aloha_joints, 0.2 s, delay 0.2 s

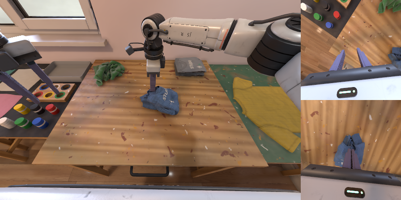R joints 98 5 -100 65 -79 86 -32, 530 -5 931, 0 0 -100, 100 1 0, 3. L joints 97 72 -75 110 100 -110 -95, 392 364 1029, 0 0 -100, 71 -70 0, 49. Torso joints 342. Base. Camera 146 1 1305, 63 1 -77, 1 -100 0
[1.686, 1.253, -1.302, 1.914, 1.743, -1.914, -1.652, 0.38, 1.719, 0.091, -1.737, 1.135, -1.374, 1.498, -0.554, 0.02, 0.342, 0.000, 0.000, 0.000]

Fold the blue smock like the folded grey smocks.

[1.686, 1.252, -1.302, 1.914, 1.743, -1.915, -1.652, 0.38, 1.784, 0.186, -1.708, 1.199, -1.341, 1.564, -0.581, 0.00, 0.342, 0.000, 0.000, 0.000]
